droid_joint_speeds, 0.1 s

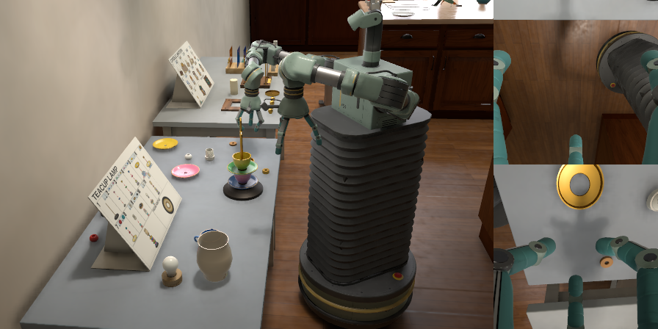R joints 105 59 -104 124 -123 106 -89, 411 -299 891, 5 -8 -100, 50 -86 9, 51, tips 0 -34 147, 29 17 146, -29 17 146. L joints 122 42 -102 89 -110 124 -86, 503 258 1071, 0 0 -100, 0 -100 0, 142, tips 0 82 147, 71 -41 147, -71 -41 147. Torso joints 279. Base. Camera 1161 1452 1704, -34 -82 -47, -92 40 -3

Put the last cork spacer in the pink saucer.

[-0.22, 0.44, -0.11, -0.40, 0.02, -0.38, -0.59, 0.64, 0.000, 0.000, 0.000, 0.000, 0.000, 0.000, 0.000, 0.000, 0.000, 0.00, 0.00, 0.00, 0.00, 0.00, 0.00, 0.00, 0.00, 0.000, 0.000, 0.000, 0.000, 0.000, 0.000, 0.000, 0.000, 0.000, 0.000, 0.000, 0.000, 0.00]
